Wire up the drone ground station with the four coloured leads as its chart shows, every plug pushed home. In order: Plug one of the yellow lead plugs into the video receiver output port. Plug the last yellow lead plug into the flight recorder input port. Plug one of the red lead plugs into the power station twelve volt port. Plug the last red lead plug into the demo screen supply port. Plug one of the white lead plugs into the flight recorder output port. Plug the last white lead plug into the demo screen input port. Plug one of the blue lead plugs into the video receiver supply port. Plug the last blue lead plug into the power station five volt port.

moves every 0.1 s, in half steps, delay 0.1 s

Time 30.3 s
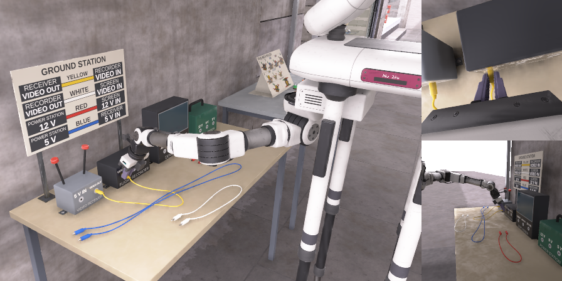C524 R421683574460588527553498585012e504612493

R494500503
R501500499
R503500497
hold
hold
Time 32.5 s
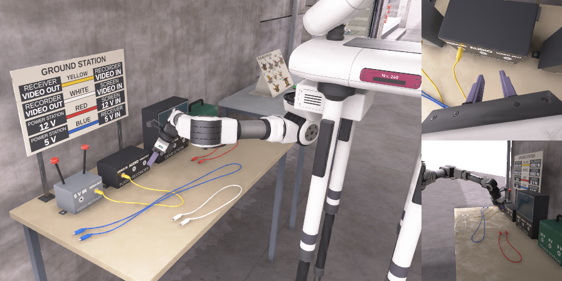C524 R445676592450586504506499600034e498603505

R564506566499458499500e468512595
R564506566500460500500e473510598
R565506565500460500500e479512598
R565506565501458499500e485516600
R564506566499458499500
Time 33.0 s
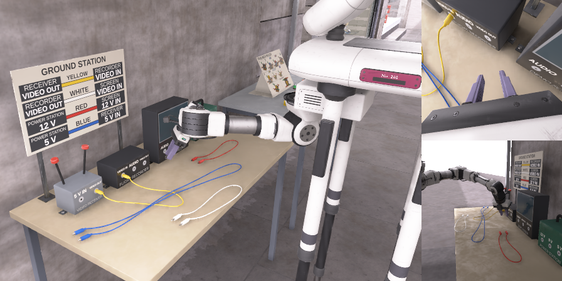C524 R460677607452587487473499596034e491606529

R564506566499460499500
R565506565500460500500e503520602
R565506565500460500500e510496600
R565504565501460499500e517478602
R560508559501462499500e521476592
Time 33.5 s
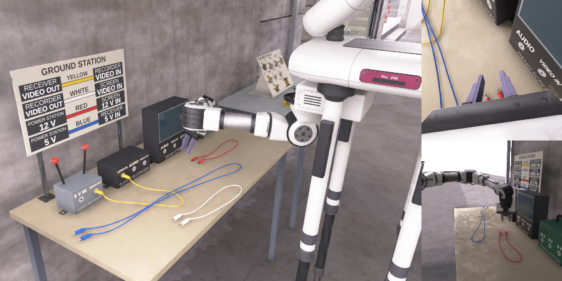C524 R478679626462587469437500578034e490610556

R550516549500468500500e520500573
R533518532500478500500e514514551
R514514514501488499500
R503508503
hold
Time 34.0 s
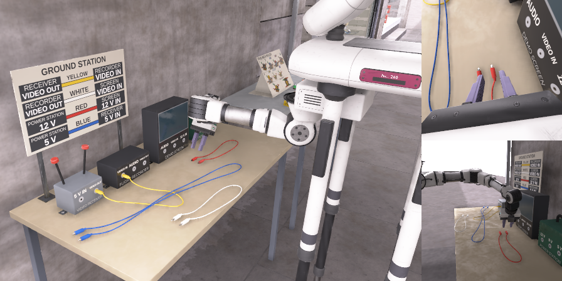C524 R489682637471587460420500560034e494609572

hold
hold
R493522493
R489544489499500501500
R490552487
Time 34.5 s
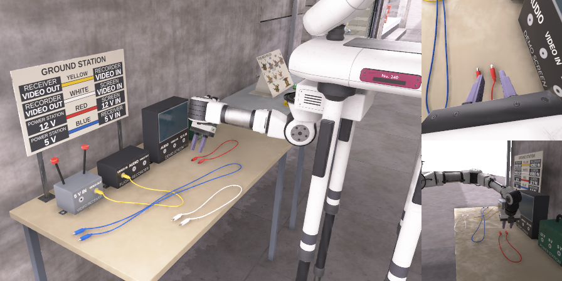C524 R488685636471587461420500560034e494610572

R496546493
R496532496
R497520497e500508500
R499508499e500500500
Re500500500
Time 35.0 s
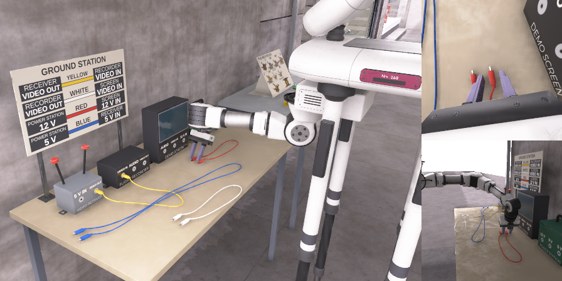C524 R487693634470587460420500560033e494616572

hold
hold
R499508499499500499466
hold
hold
hold
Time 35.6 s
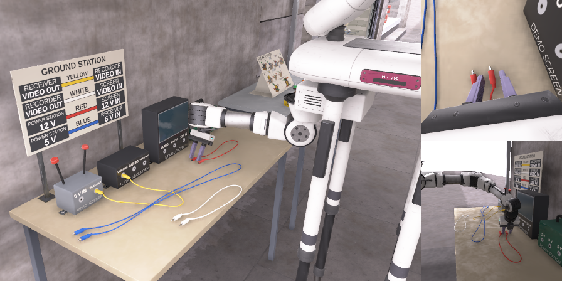C524 R487693634470587460420500560033e494616572

hold
R504508496
R503502497
R507482496500508497500
R511456494501518499500
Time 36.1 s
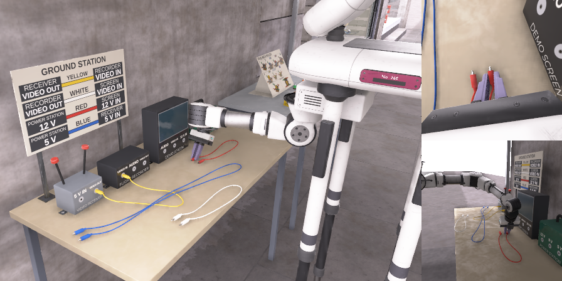C524 R487693634470587460420500560011e494616572

R517440500500528500500e496454482
R521444510499536501500e500452492
R528458525500540500500e504464507
R535472538500540500500e507476516
R540480545500540500500
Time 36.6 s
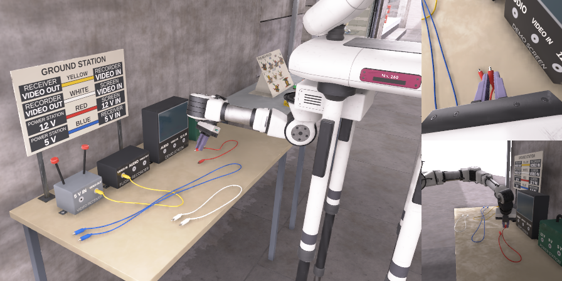C524 R493681637460587471441500581011e493606569

R540488548500542500500
R537492551500542500500
R534494554500540500500e513490530
R533496558500540500500e513492530
R531496559501540499500e514492531
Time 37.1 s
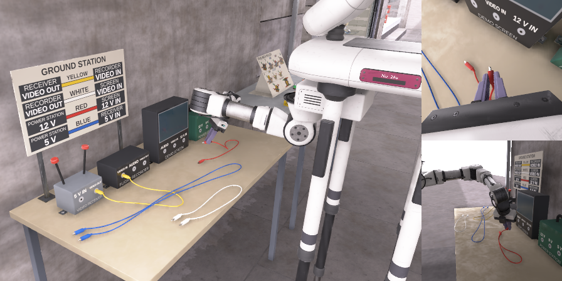C524 R502678649453587486471500596011e496604576

R527500561501540499500
R523502562500542500500
R517504565500542500500
R514504565500540500500
R511506565501540499500e510500518
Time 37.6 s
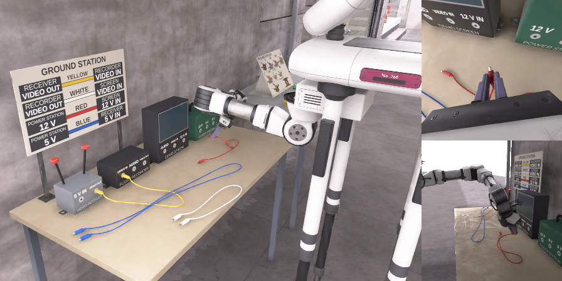C524 R508678665451587503508500600011e500604584

R507506566503542500500
R494508562501542501500
R483514557500540500500
R472514548500532500500
R469514537501524499500e499508499
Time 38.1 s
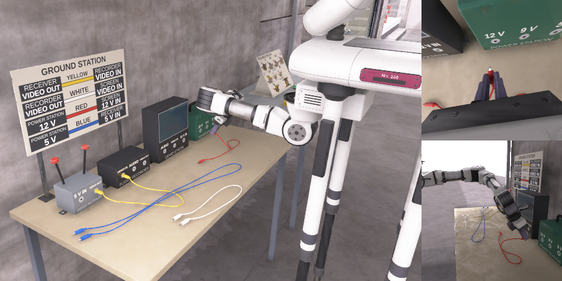C524 R508681683457587522546500589011e502606588

R473510521e499506499
R480504511501504501500
R490502504
R494502503500500500500
hold
